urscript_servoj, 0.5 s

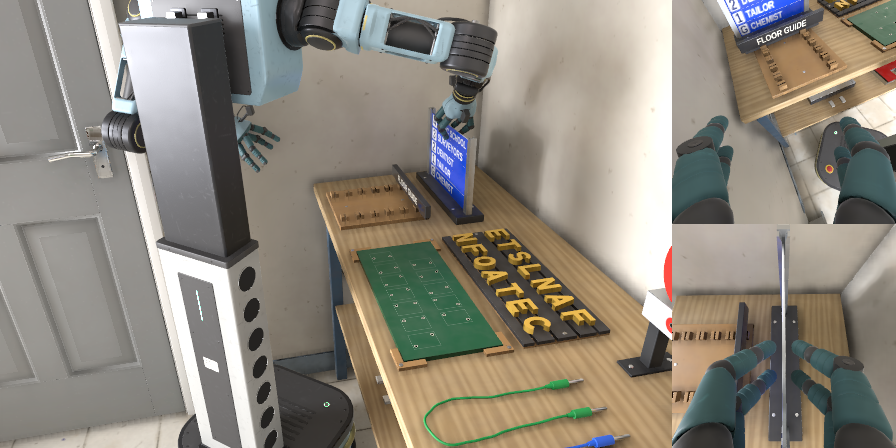R joints 55 69 -75 89 95 -41 60, 550 -326 211, 42 37 -83, 65 -76 0, 15, tips 19 -16 131, 19 16 131, -19 16 131, -19 -16 132. L joints -36 -1 10 129 49 -78 3, 311 144 158, 35 -63 -69, -93 -33 -17, 112, tips 19 66 131, 19 -66 131, -19 -66 131, -19 66 131. Torso joints 871. Base. Camera -860 -815 675, 76 47 -45, 51 -86 -5
servoj([0.9587, 1.2011, -1.3054, 1.5540, 1.6631, -0.7165, 1.0396]) # right
rq_move(221) # right
set_thumb([0.019, -0.016, 0.131]) # right
set_index([0.019, 0.016, 0.131]) # right
set_middle([-0.019, 0.016, 0.131]) # right
set_ring([-0.019, -0.016, 0.132]) # right
servoj([-0.6314, -0.0177, 0.1774, 2.2546, 0.8562, -1.3561, 0.0531]) # left
rq_move(0) # left
set_thumb([0.019, 0.066, 0.131]) # left
set_index([0.019, -0.066, 0.131]) # left
set_middle([-0.019, -0.066, 0.131]) # left
set_ring([-0.019, 0.066, 0.131]) # left
set_torso([0.871])
set_base([0.000, 0.000, 0.0000])

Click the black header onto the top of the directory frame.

servoj([0.9875, 1.2896, -1.2772, 1.7173, 1.6224, -0.7342, 1.1521]) # right
rq_move(189) # right
set_thumb([0.019, -0.022, 0.131]) # right
set_index([0.019, 0.022, 0.131]) # right
set_middle([-0.019, 0.022, 0.131]) # right
set_ring([-0.019, -0.022, 0.131]) # right
servoj([-0.6324, -0.0178, 0.1777, 2.2555, 0.8567, -1.3559, 0.0526]) # left
